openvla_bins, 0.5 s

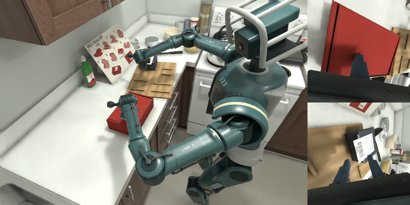R -54 -274 1264, 13 -8 99, 7 -99 -9, 45. L -122 58 965, -7 29 95, 33 -89 30, 0. Base. Camera 788, -3 -73 -69

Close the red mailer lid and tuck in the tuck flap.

129 123 155 128 129 129 105 128 117 116 112 163 179 0 128 128 128
